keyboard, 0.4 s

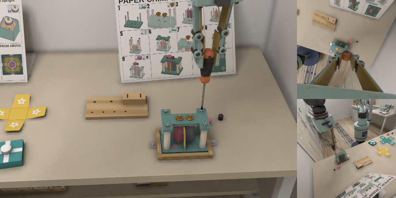R 151 578 883, 0 100 -1, 97 0 25, 31. Base. Camera 869, 0 63 77, 100 0 0

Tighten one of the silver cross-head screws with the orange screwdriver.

> a1 e34 x9
